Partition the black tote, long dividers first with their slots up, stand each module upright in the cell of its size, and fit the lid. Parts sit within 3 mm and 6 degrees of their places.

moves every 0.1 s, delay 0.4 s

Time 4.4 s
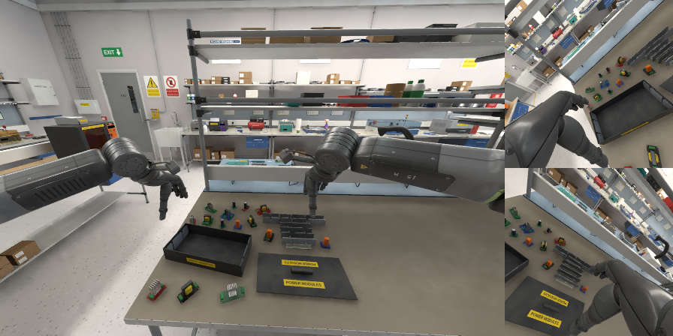C522 R547568362500600500517500599096t515488623i521606624m504606625r487607622l472604602e604523284 L440575367501600500483500401096t515512623i521394624m504394625r487393622l472396602e384540286 E510521

B534450529
R501499499 B537446530
B540443532
B541441533
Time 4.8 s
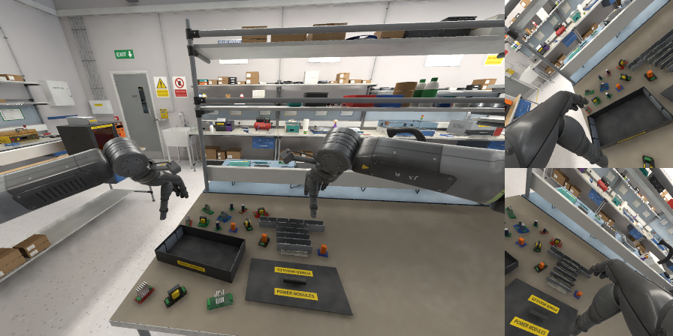C522 R547568362500600500517500599096t515488623i521606624m504606625r487607622l472604602e603523284 L440574367500600500483500401096t515512623i521394624m504394625r487393622l472396602e383539286 E510521

B542440534
B541441534
B540443533
B538444532
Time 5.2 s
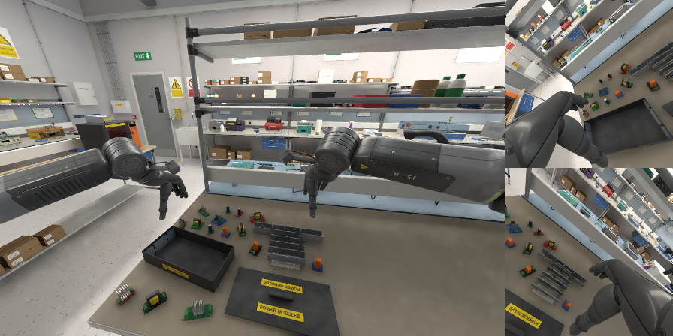C522 R547568362500600500517500599096t515488623i521606624m504606625r487607622l472604602e602523284 L440574367500600500483500401096t515512623i521394624m504394625r487393622l472396602e383540286 E510521

B536447530
B533452528
B531456525
B527461522
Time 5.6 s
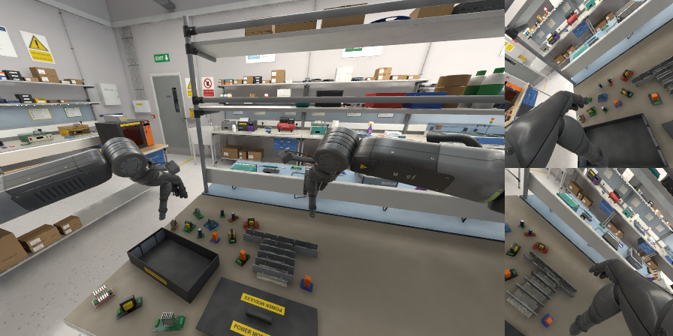C522 R546569361500600500517500599096t515488623i521606624m504606625r487607622l472604602e601523284 L439575367500600500483500401096t515512623i521394624m504394625r487393622l472396602e382540285 E510521

B522468518
B517474515
B512481511
B508488507
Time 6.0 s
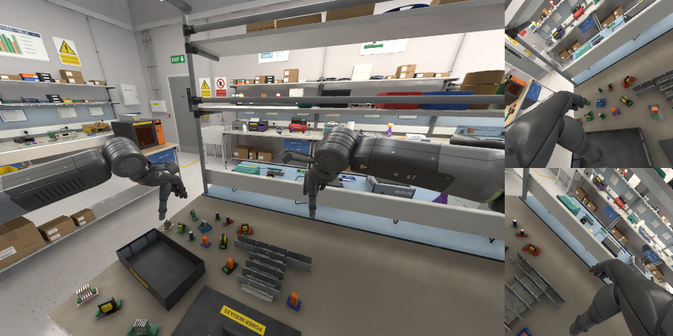C522 R546569361500600500517500599096t515488623i521606624m504606625r487607622l472604602e601523283 L439574366500600500483500401096t515512623i521394624m504394625r487393622l472396602e382540285 E510521

hold
L498499499
hold
hold
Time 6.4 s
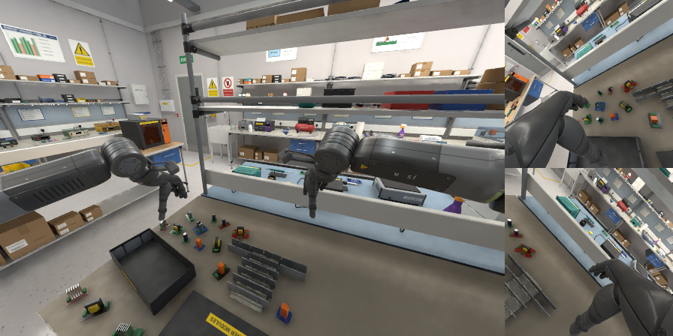C523 R546569361500600500517501599096t515488623i521606624m504606625r487607622l472604602e601523283 L439574366500600500483500401096t515512623i521394624m504394625r487393622l472396602e381540284 E510521

hold
hold
hold
hold
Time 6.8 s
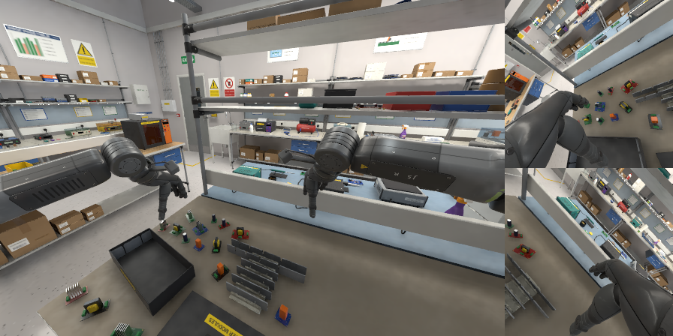C522 R547568361500600500517500599096t515488623i521606624m504606625r487607622l472604602e602523283 L439574366500600500483500401096t515512623i521394624m504394625r487393622l472396602e382540285 E510521

hold
E502503
E511522
R502499499 E525552
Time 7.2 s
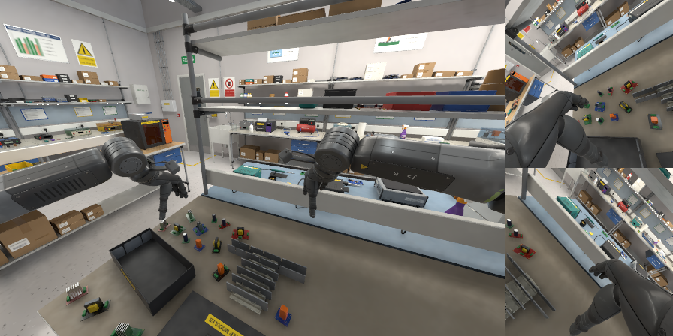C522 R547569361500600500517500599096t515488623i521606624m504606625r487607622l472604602e602523283 L440574366500600500483500401096t515512623i521394624m504394625r487393622l472396602e382540285 E510521

E539581
E547596
E543589
E530560
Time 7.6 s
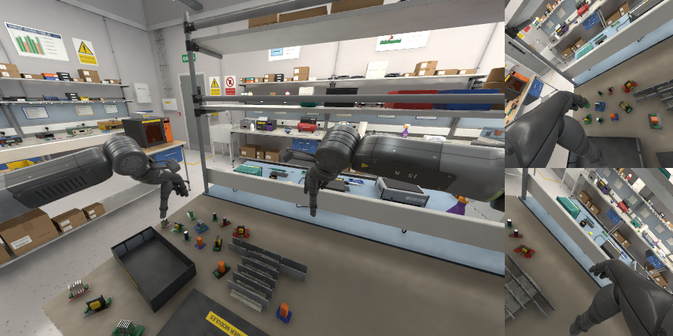C524 R548568361500600500518500598096t515488623i521606624m504606625r487607622l472604602e603523283 L441574367500600500482500402096t515512623i521394624m504394625r487393622l472396602e383539287 E510522

hold
hold
hold
hold
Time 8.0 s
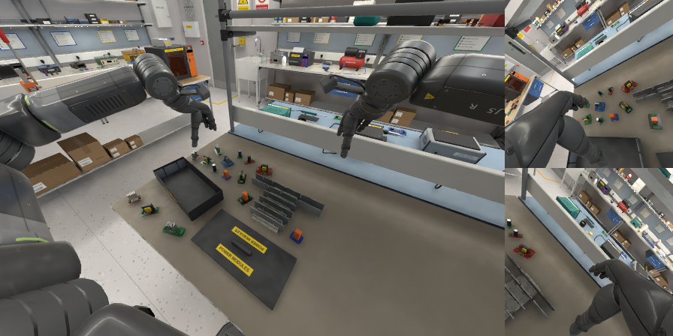C544 R570561355500600500534500594096t515488623i521606624m504606625r487607622l472604602e610516269 L466567380500600500466500406096t515512623i521394624m504394625r487393622l472396602e395532310 E520543

hold
hold
hold
Lr500501500
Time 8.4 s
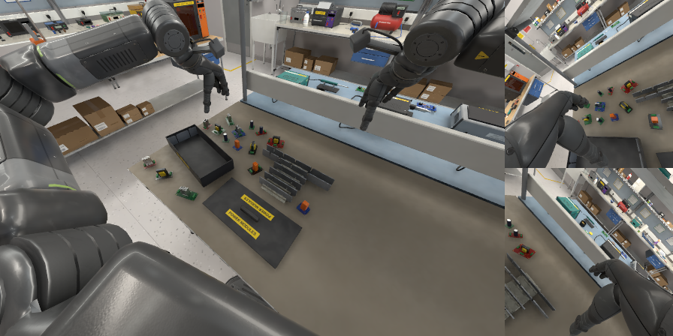C550 R577559353500600500539500592096t515488623i521606624m504606625r487607622l472604602e612514264 L474565383500600500461500408096t515512623i521394624m504394625r487393622l472396602e399531318 E523549

Li501500500m501500500r500518501l500505503
Li502500500r500547490l503533506
Li502500500m502500500r502561461l507560489
Lr503542450l507555459
Lr502516460l502527455
Ll500503473
Ll501500493
R501499498 L502499498t500498501i500505501m500502500r500500497l501500496
